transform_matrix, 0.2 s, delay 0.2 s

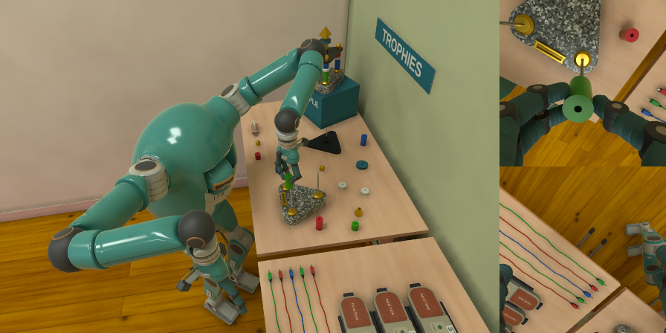R 432 -382 307, 0 1 -100, -99 14 0, 126, tips 0 -75 146, 12 74 147, -12 74 147. L 361 95 229, -1 0 -100, 91 -42 0, 17, tips 0 16 145, 12 -19 146, -12 -19 146. Base. Camera 791 -642 1056, -47 58 -66, 83 54 -11
right matrix: -0.141 -0.990 0.004 0.432 -0.990 0.141 0.008 -0.382 -0.008 -0.002 -1.000 0.307; gripper: 0.126; thumb: 0.000 -0.075 0.146; index: 0.012 0.074 0.147; middle: -0.012 0.074 0.147
left matrix: 0.418 0.908 -0.006 0.361 0.908 -0.418 -0.001 0.095 -0.003 -0.005 -1.000 0.229; gripper: 0.017; thumb: 0.000 0.016 0.145; index: 0.012 -0.019 0.146; middle: -0.012 -0.019 0.146
base: 0.000 0.000 0.000

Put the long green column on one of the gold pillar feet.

right matrix: -0.141 -0.990 0.003 0.433 -0.990 0.141 0.008 -0.382 -0.008 -0.002 -1.000 0.307
left matrix: 0.419 0.908 -0.004 0.363 0.908 -0.419 -0.001 0.098 -0.002 -0.004 -1.000 0.216; gripper: 0.003; thumb: 0.000 0.005 0.141; index: 0.012 -0.010 0.143; middle: -0.012 -0.011 0.143
